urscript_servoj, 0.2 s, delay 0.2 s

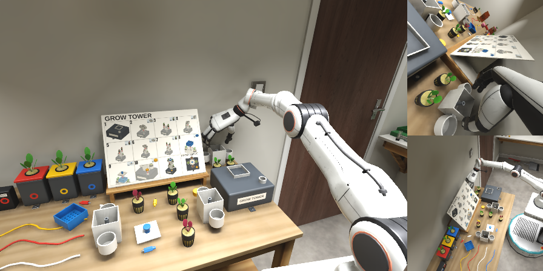R joints 1 63 37 19 84 -143, 866 128 135, 38 6 -92, -15 99 0, 88, tips 22 12 177, 34 121 178, 9 121 178, -14 57 93, -30 55 85. Torso joints 506. Base. Camera -140 394 616, 90 -17 -39, -17 -98 3
servoj([0.0227, 1.1080, 0.6380, 0.3318, 1.4659, -2.5012])
rq_move(91)
set_thumb([0.022, 0.012, 0.177])
set_index([0.034, 0.121, 0.178])
set_middle([0.009, 0.121, 0.178])
set_ring([-0.014, 0.057, 0.093])
set_little([-0.030, 0.055, 0.085])
set_torso([0.506])
set_base([0.000, 0.000, 0.0000])

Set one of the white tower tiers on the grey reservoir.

servoj([0.0241, 1.1176, 0.6223, 0.3337, 1.4703, -2.5083])
rq_move(90)
set_little([-0.030, 0.055, 0.084])
